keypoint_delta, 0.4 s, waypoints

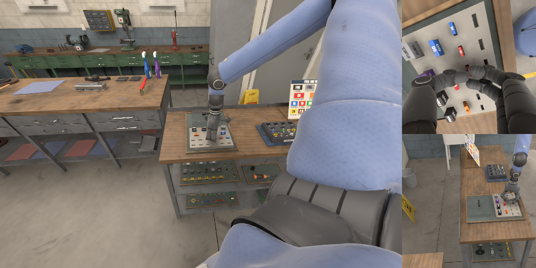R 70 571 637, 0 100 5, -30 5 -95, 0, tips 0 -11 159, 15 9 160, -15 5 158. Base. Head -37 40. Camera 612, 0 65 76, 100 0 0

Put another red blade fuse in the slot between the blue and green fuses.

R523456502499501499499501499t500503498i500496498m500500500 B500500500 E501500
